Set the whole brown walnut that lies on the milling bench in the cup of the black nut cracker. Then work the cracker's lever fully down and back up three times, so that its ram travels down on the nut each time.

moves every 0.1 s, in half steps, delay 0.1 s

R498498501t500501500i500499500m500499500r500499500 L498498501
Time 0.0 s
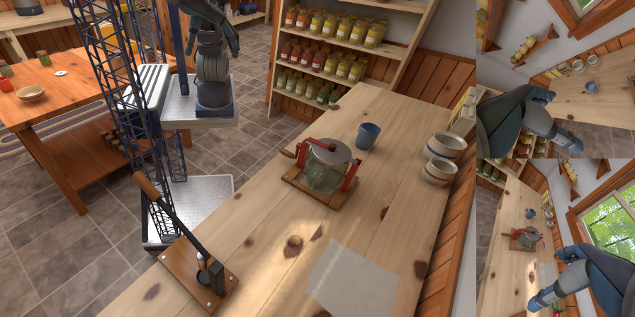C543 R485552387500600500600500507081t513490603i518589604m503590605r489590602e473514461 L573545498500600500400500493081t513510603i518411604m503411605r489410602e482511547

R511502499500502500500t500512501i500488501m500488500r500488500
R532508496501506498500t500511501i500486501
R558518492502516499500t500507501i500492501m500488500r500489500
R579524489504526499500t500505500i500496500m500495500
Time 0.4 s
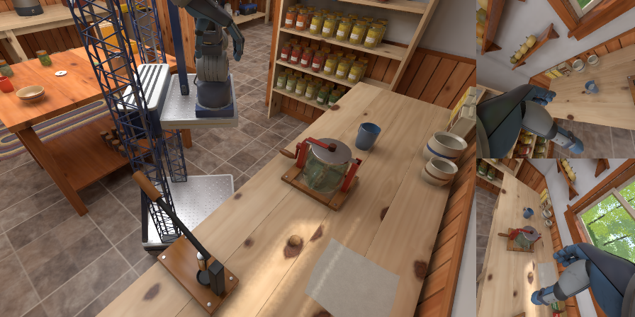C543 R490553387500600501600500503066t513499604i518577605m503579605r489579602e474514462 L573545499500600500400500493081t513510603i518411604m503411605r489410602e482511547

R588530486505532497500t500505500i500498500m500499500r500497500
R586534485505534495500t501519500i500490500m500497500
R580536486503536495500t500507500i500497500
R571538487503536495500t501519498i500490499m500492499
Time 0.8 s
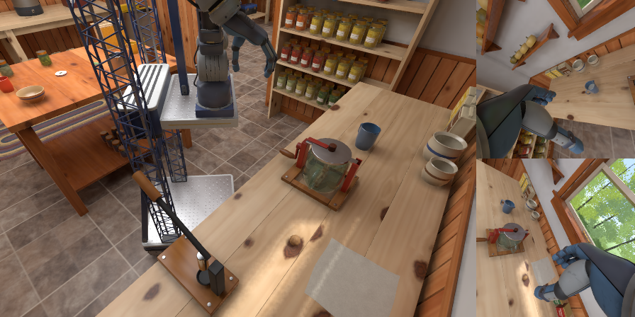C543 R510560383503600505598498479051t513510605i518571606m503575605r490576602e478513464 L573545498500600500400500493081t513510603i518411604m503411605r489410602e482511547

R563540487503536495500t499492500i500504500m500501500
R557542486503536495500i500505500m500502500
R551546486503536495500
R545548485504536493500
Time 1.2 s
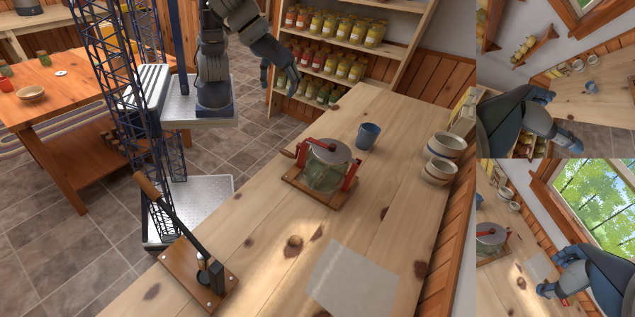C543 R524570380508599506588496453054t512508605i518573606m503574605r490576602e480513466 L573545499500600500400500493081t513510603i518411604m503411605r489410602e482511547

R541550486502536492500
R538554487502536494500
R535558486502536494500
R531560485502536494500
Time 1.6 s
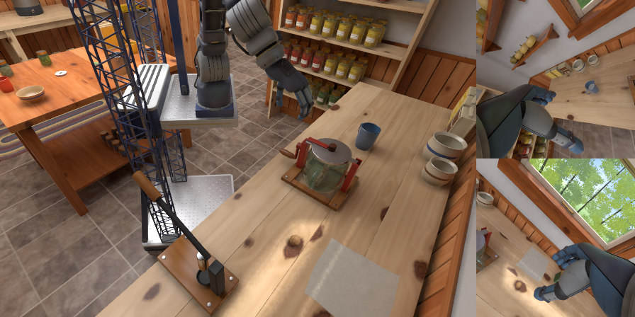C543 R534582377514599505571493430058t512504605i518575606m503575605r490576602e483513465 L573545499500600500400500493081t513510603i518411604m503411605r489410602e482511547

R526564486500536492500
R522566485500536492500
R519568484500536494500
R517572484500536494500
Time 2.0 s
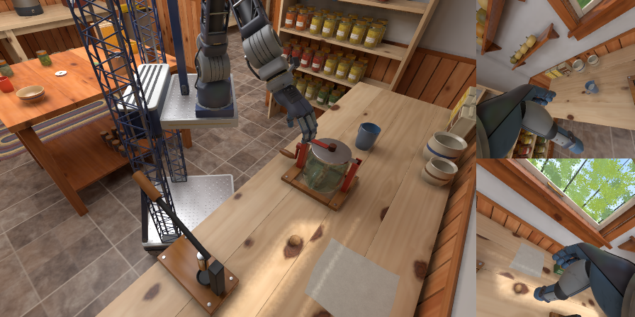C543 R541597373521598502549491413058t512504605i518575606m503575605r490576602e487515460 L573545499500600500400500493081t513510603i518411604m503411605r489410602e482511547

R512578485500536494500
R508580484498536493500
R507582481498536493500e492532428
R503584480498536493500e503540426
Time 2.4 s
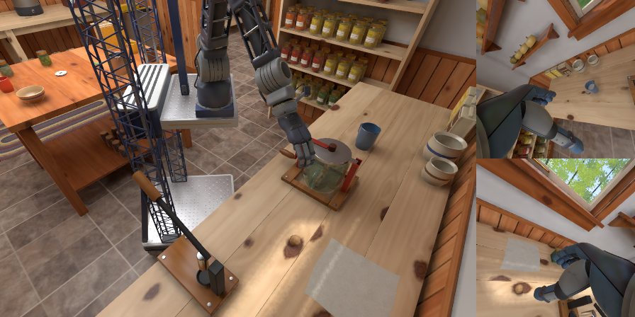C543 R544614369525597495523489403058t512504605i518575606m503575605r490576602e489519450 L573545498500600500400500493081t513510603i518411604m503411605r489410602e482511547

R505588483498536493500e511548424
R501590482496536493500e518554424
R499594481495536495500e528562425
R497598481495536495500e534572426
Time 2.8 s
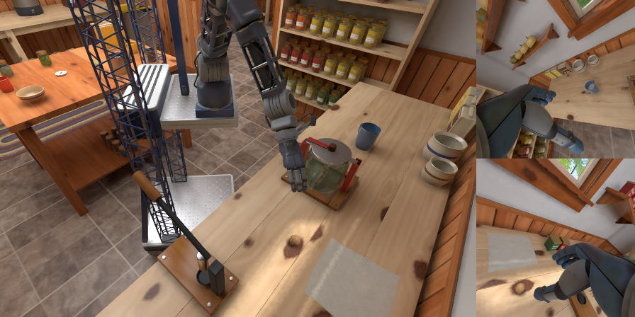C543 R545634365527595486495486401058t512504605i518575606m503575605r490576602e492529433 L573545498500600500400500493081t513510603i518411604m503411605r489410602e482511547

R495600480495536495500e536580431
R493602480495536495500e539586436
R493600480495534495500e541590445
R493596480495530497500e539592452
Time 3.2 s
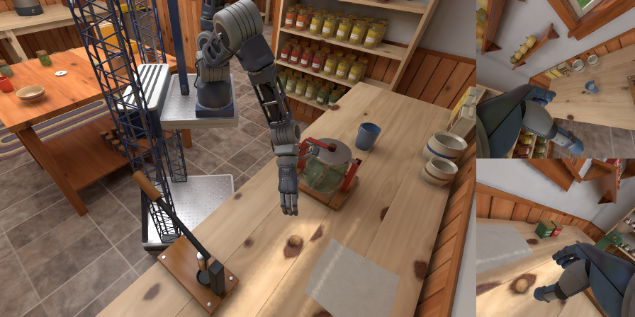C543 R544657360525594475468484407058t512504605i518575606m503575605r490576602e500547418 L573545498500600500400500493081t513510603i518411604m503411605r489410602e482511547

R496580483497520497500e530578464
R501554488498508499500e518554478
R502528492500502500500
R499510498
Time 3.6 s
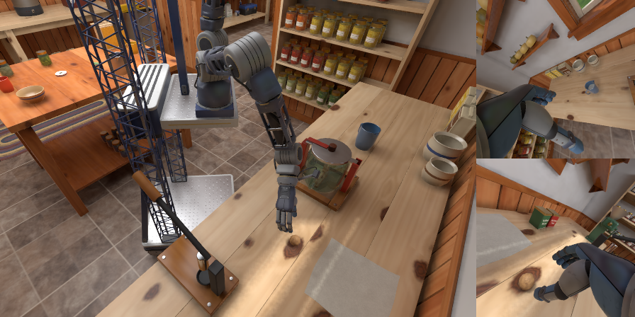C543 R544673356523593471456483412058t512504605i518575606m503575605r490576602e506563410 L573545498500600500400500493081t513510603i518411604m503411605r489410602e482511547

hold
hold
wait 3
R496494501
hold
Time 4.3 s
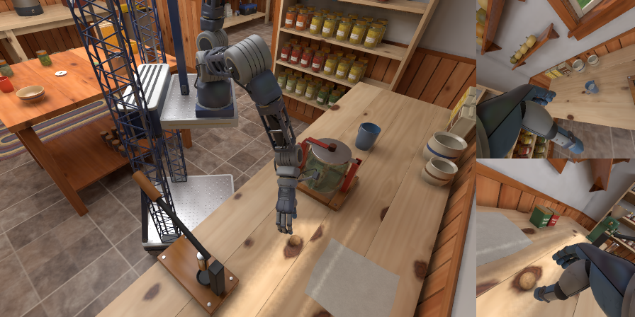C543 R544674356523593471456483412058t512504605i518575606m503575605r490576602e506565409 L573545498500600500400500493081t513510603i518411604m503411605r489410602e482511547

hold
R498500501
R505514497
R512532493t501503500i500496500m500496500r500496500
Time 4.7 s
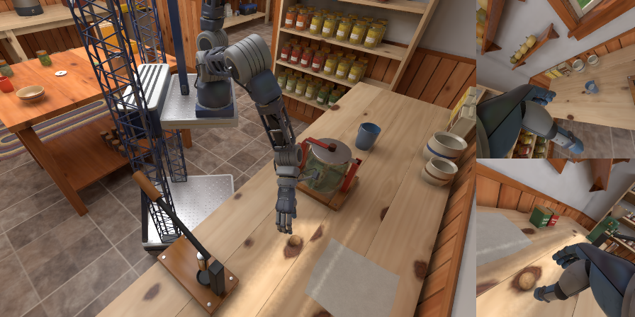C543 R544674356523593471456483412058t512504605i518575606m503575605r490576602e506564409 L573545498500600500400500493081t513510603i518411604m503411605r489410602e482511547

R515544491
R515548489r500496500
R513544489t500499500i500501500m500499500
R509536490t500504500i500498500m500499500r500494500e507544489
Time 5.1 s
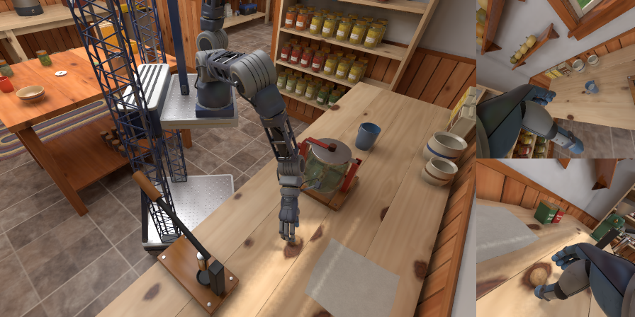C543 R548684353523593471456483412052t513507605i518571606m503571605r490572602e510573407 L573545498500600500400500493081t513510603i518411604m503411605r489410602e482511547

R506528493t500503500i500496500m500495500r500495500
R504522493i500496500r500495500
R503512497t500503500i500496500m500495500r500495500
Rt500503500i500495500m500495500r500495500
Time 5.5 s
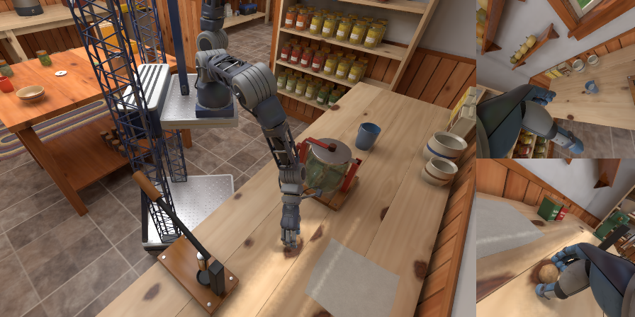C543 R550690352523593471456483412046t513509605i518568606m503567605r490566602e511581406 L573545498500600500400500493081t513510603i518411604m503411605r489410602e482511547

Rt500503500i500495500m500495500r500495500
Rt500504500i500495500m500495500r500495500
Rt500504500i500494500m500495500r500495500
Rt500505500i500494500m500495500r500495500
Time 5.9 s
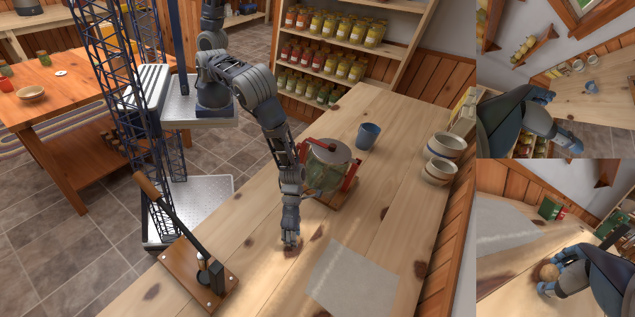C543 R550690352523593471456483412036t513513605i518562606m503561605r490560602e512582406 L573545498500600500400500493081t513510603i518411604m503411605r489410602e482511547

Rt500505500i500494500m500495500r500495500
Rt500501500i500494500m500500499r500495500
R496496501t500506499i500496499m500499499r500496500
R487482501498502499500t501514497i500493498m500497499
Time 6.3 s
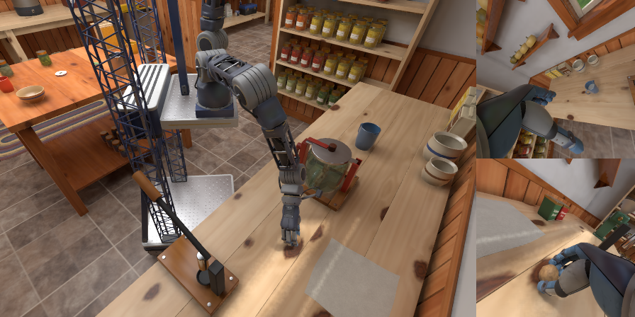C543 R550690352523593471456483412031t513514605i518557606m503559605r490554602e512582406 L573545498500600500400500493081t513510603i518411604m503411605r489410602e482511547

R473466501499506498500t501521495i500491497m500495499
R446460502499516496500t501516497i500492498
R419462502497526495500t501515497i499490497m500494498r500499500
R401468501495530495500m500493498e452466494
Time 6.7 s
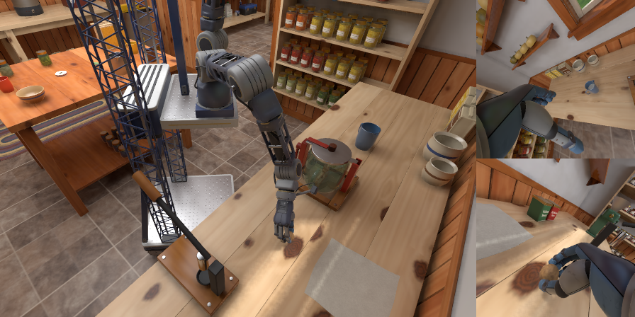C543 R541684352523592468449483416029t513517604i518558606m503559605r490552602e508576406 L573545498500600500400500493081t513510603i518411604m503411605r489410602e482511547

R393474499494530492500e444472492
R391478499494530492500e446474494
R389482498495530495500e448480495
R387486496495530495500e448486495
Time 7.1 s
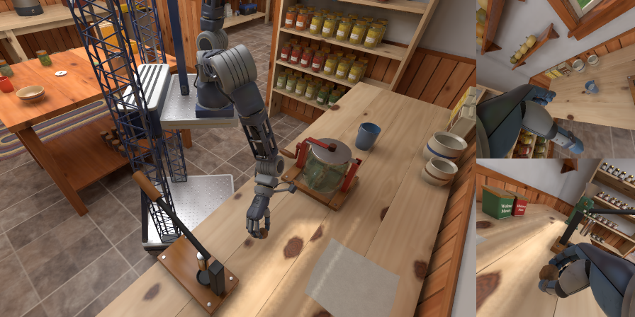C543 R518678351519589459430483431029t513517605i517557605m503558605r490552602e497569405 L573545498500600500400500493081t513510603i518411604m503411605r489410602e482511547

R388488494493530494500e448490495
R391490490493530496500e450494495
R392492486493530496500e452498496
R399498476493530496500e458508493
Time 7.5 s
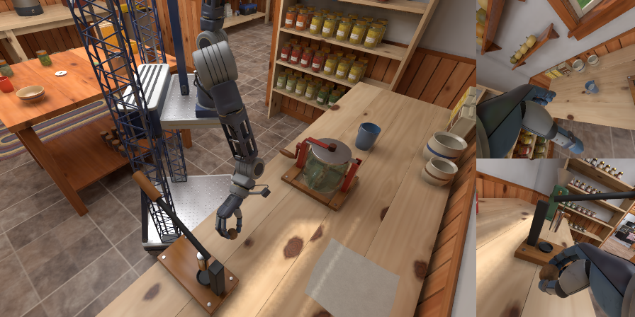C543 R494676349512586451416483449029t513517605i517557605m503558605r490552602e486566403 L573545498500600500400500493081t513510603i518411604m503411605r489410602e482511547

R412500467492530498500e465512493
R441504464494522498500
R469504467496514499500
R489504481
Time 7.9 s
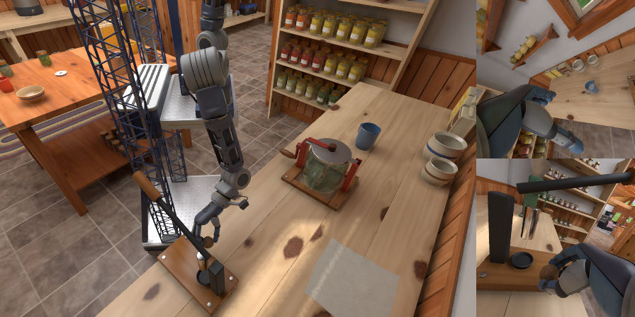C543 R478677341504584445407483467029t513517605i517557605m503558605r490552602e478569402 L573545498500600500400500493081t513510603i518411604m503411605r489410602e482511547

hold
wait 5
R499498502
hold
hold
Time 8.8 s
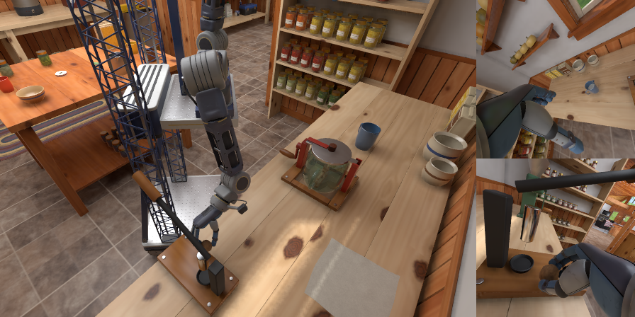C543 R477677340503584445407483469029t513517605i517557605m503558605r490552602e478571401 L573545498500600500400500493081t513510603i518411604m503411605r489410602e482511547

hold
R499500479
R499504456
R499506446501500498500
R501504447
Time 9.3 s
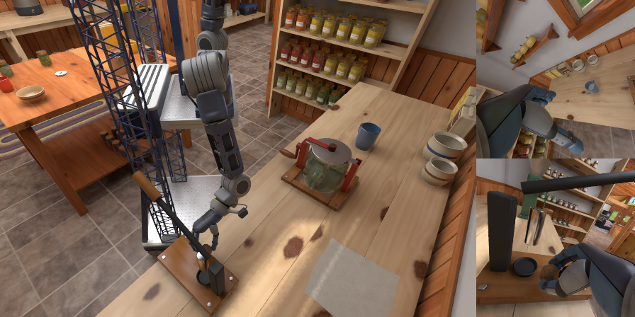C543 R477678335503584445407482469029t513517605i517557605m503558605r490552602e478573401 L573545498500600500400500493081t513510603i518411604m503411605r489410602e482511547

R500502452
R499504463e496524493
R499504473
R499508481
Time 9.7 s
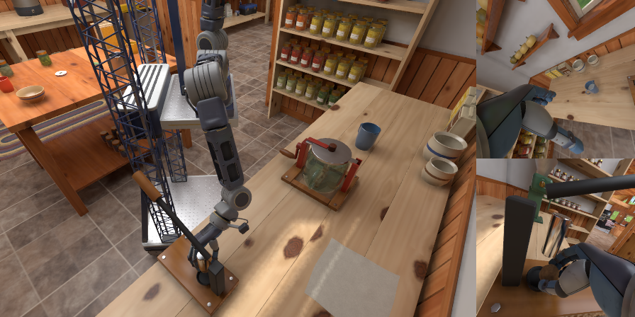C543 R478679324503584445407483468029t513517605i517557605m503558605r490552602e479578399 L573545498500600500400500493081t513510603i518411604m503411605r489410602e482511547

R499512489
R499516498t501511498i500493499m501495499
Rt500504500i500498500m500498500
Rt500499500i500501500m500501500r500501500
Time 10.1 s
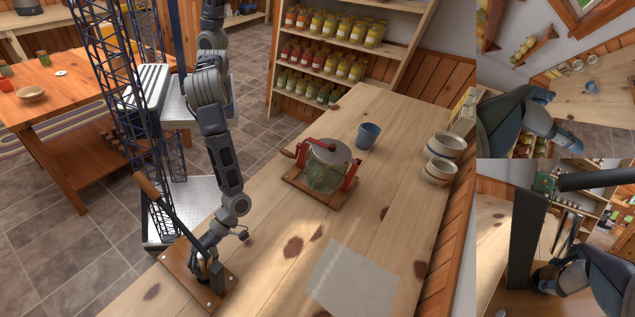C543 R478682321503584445407483469029t513517605i518557606m503558605r490552602e479582398 L573545498500600500400500493081t513510603i518411604m503411605r489410602e482511547

Rt500497500i500503500m500503500r500504500
R498500501t500495500i500505500m500505500r500506500
Rt500495499i500509499m500507499r500514500
Rt500498500i500506500m500505500r500511500
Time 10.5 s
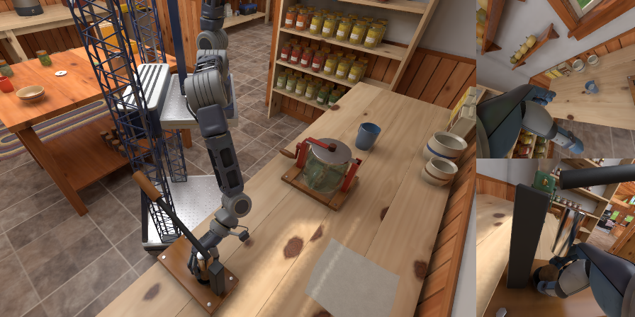C543 R478682321503584445407483468035t513514605i518560606m503561606r490555602e479582398 L573545498500600500400500493081t513510603i518411604m503411605r489410602e482511547

Rr500509500
Rt500501500
Rt500501500
Rt500501500
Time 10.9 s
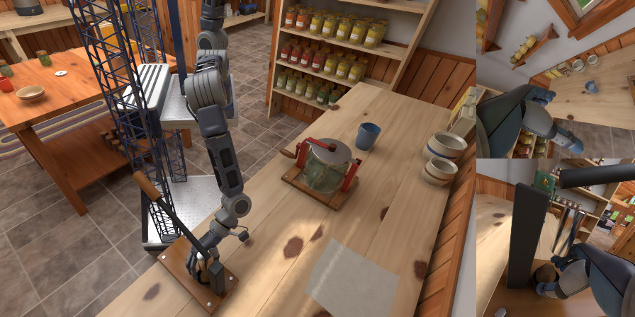C543 R478683321503584445407483469042t512512605i518567606m503566606r490567602e479582398 L573545498500600500400500493081t513510603i518411604m503411605r489410602e482511547

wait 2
R494488521t500499500m500501500r500501500
R489478541
R485468552
R485462558505496503500t500495500i500505500m500505500r500505500
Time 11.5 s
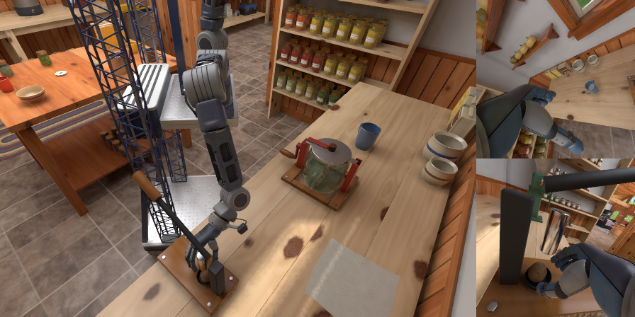C543 R477680327504584445407483468043t512512605i518567606m503567606r490567602e478578399 L573545498500600500400500493081t513510603i518411604m503411605r489410602e482511547

R490442563513490512500t500495500i500506500m500505500r500506500e493424527
R496422563520486518500t500495500r500505500e498410539
R500408558524484521500e508402550
R502400550525484523500e515404555
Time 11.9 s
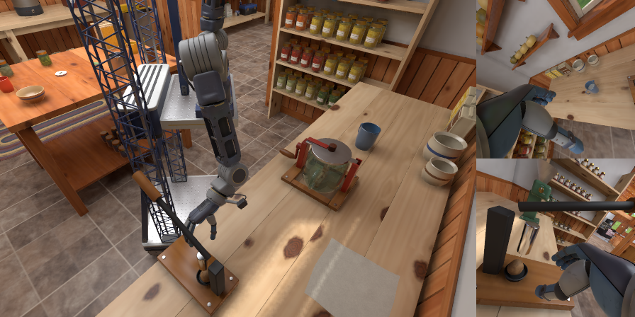C543 R475666341499589455411478459052t512507605i518572606m503572606r490573602e477562405 L573545498500600500400500493081t513510603i518411604m503411605r489410602e482511547

R499398543525484525500e514410559
R497398536522484526500e511418563
R490400530522484528500e507428562
R485404527521486530500e505438561
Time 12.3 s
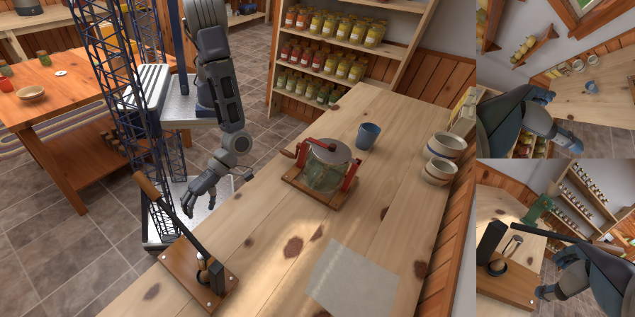C543 R475644350486594470423471444053t512506605i518572606m503572605r490573602e480542418 L573545498500600500400500493081t513510603i518411604m503411605r489410602e482511547

R478410521519486530500
R471416515517486531500
R462424511514486533500
R455436507514486533500
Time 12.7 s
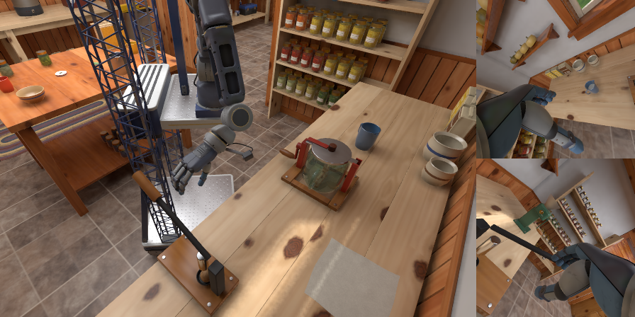C543 R469625354466592480437462432054t512506605i518572606m503572605r490573602e481530431 L573545498500600500400500493081t513510603i518411604m503411605r489410602e482511547

R444454502512488534500
R435474496509490535500
R430504490507490531500e483516477
R431532488504492526500
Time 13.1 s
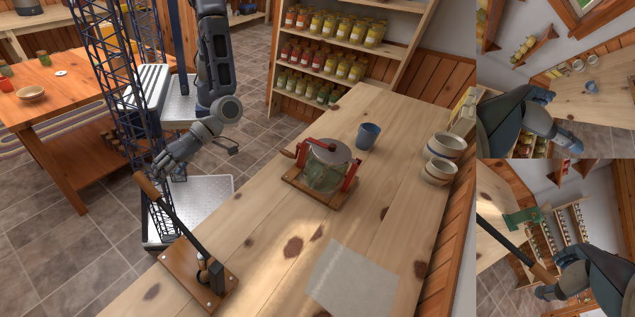C543 R456616354445582484455454423054t512506605i518572606m503572605r490573602e480526435 L573545499500600500400500493081t513510603i518411604m503411605r489410602e482511547

R438552486502496515500
R448556486t500505500i500497500m500495500r500495500
R457550489
R465540493m500495500r500495500
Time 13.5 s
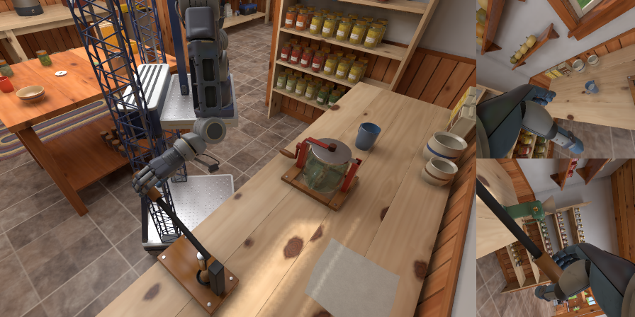C543 R443627351438577484461452421050t512508605i518571606m503570606r490571602e476534426 L573545498500600500400500493081t513510603i518411604m503411605r489410602e482511547

R470532494t500504500i500497500m500495500r500495500
R476526496t500504500i500496500m500494500r500495500
R484514498t500504500m500494500r500495500e486512490
R494504500t500504500i500495500m500494500r500495500
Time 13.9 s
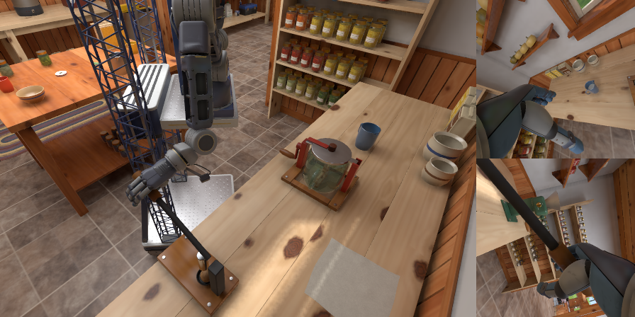C543 R438634350438577484461452422040t512513605i518567606m503563606r490565602e473539421 L573545498500600500400500493081t513510603i518411604m503411605r489410602e482511547

Rt500504500i500493500m500494500r500495500
Rt500504500m500494500r500495500
Rt500504500i500493500m500494500r500495500
Rt500505500i500493500m500494500r500495500
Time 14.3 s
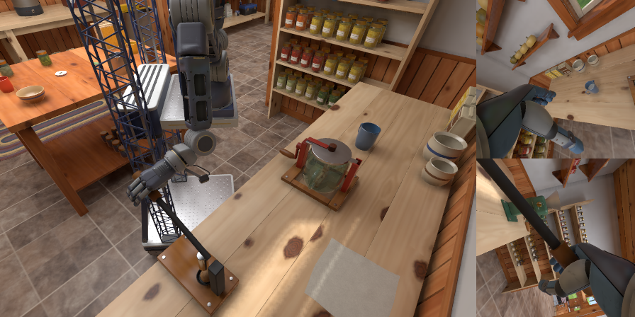C543 R437634350438577483461452422029t513517605i518560606m503556606r490559602e472539420 L573545498500600500400500493081t513510603i518411604m503411605r489410602e482511547

Rt500505500i500492500m500494500r500494500
Rt500505500i500492500m500494500r500495500
Rt500505500i500492500m500494500r500494500
R498502501498500499500t500505499i500498499m500494499r500494500
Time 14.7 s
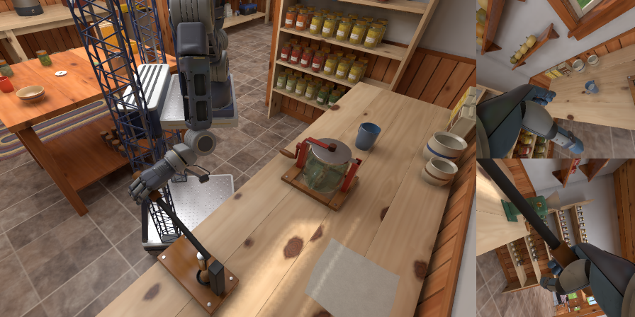C543 R437634350438577483461452422016t513522605i518552606m503549606r490553602e472539420 L573545498500600500400500493081t513510603i518411604m503411605r489410602e482511547

R495512505495500495500t500506500m500494500r500494500
R494526509492498490500t500505500m500495500r500494500
R489546510486498484500t500504500r500494500
R487566511481500478500t500505500
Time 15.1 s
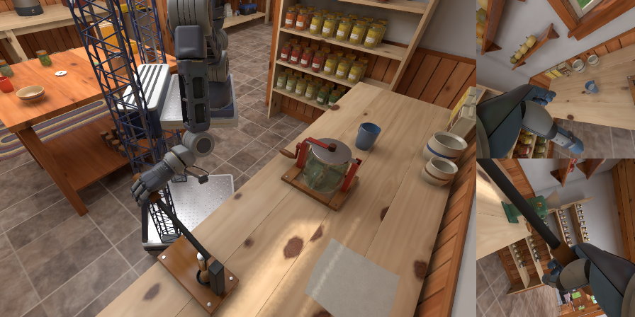C543 R437638350443579479459450424006t513528605i518551605m503543606r490546603e471541419 L573545498500600500400500493081t513510603i518411604m503411605r489410602e482511547

R489578510478500474500t500505500r500500499e458552464
R492582506474500473500t500505500e452560463
R497582503474500473500t500505500
R502576501478500474500t500506498i500497499m501497499r500499500e478566465
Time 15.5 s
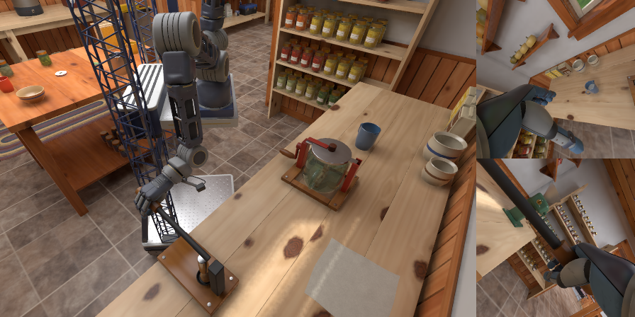C543 R436656351459584465448447433000t513533605i518551605m503542606r489545602e463551412 L573545498500600500400500493081t513510603i518411604m503411605r489410602e482511547

R503562497481500478500t502517492i499490497m501494497r500498499e495556472
R503546497486500484500t504528483i499483493m501490494r501496499
R504534499488500489500t504530479i499481491m501489493r501495498
R502524499492500492500t503519488i499486494m500494496r500498499
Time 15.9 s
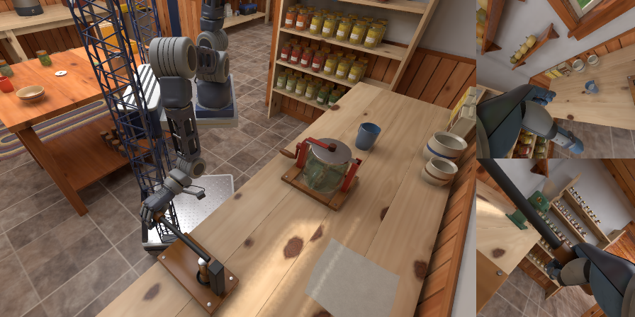C543 R437668350472585455440448440000t514543601i518548604m504537603r490542601e459563406 L573545498500600500400500493081t513510603i518411604m503411605r489410602e482511547

R502520499493500494500t501509494i499490496m500498499
R506520502495500495500t500500499i500495498m500502502r500501501
R506526502495500495500t499492502i501500500m499505503r500502501
R508532500496500493500t498491503i501501501m499505504
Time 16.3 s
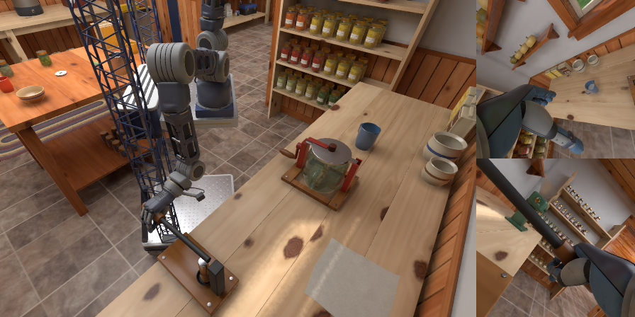C543 R437670349475584451438448442000t514544600i518550605m504534601r490543601e458566405 L573545499500600500400500493081t513510603i518411604m503411605r489410602e482511547

R507524498491500494500
R507520498489500493500m500503502e512528487
R509530496488500491500i500499500e521534483
R512538493487500488500i500498499e508546484
